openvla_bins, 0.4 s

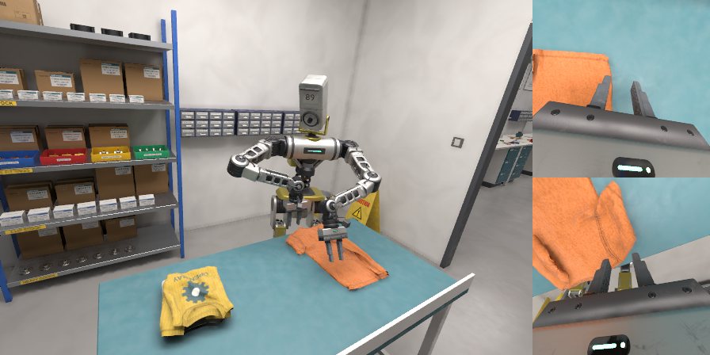R 137 225 1296, -4 93 35, -94 8 -32, 37. L 284 326 1056, 11 98 -19, -94 5 -33, 35. Base. Camera 1555, 8 -94 -34

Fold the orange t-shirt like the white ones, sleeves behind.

121 142 118 127 98 125 88 153 143 126 124 100 116 82 128 128 128
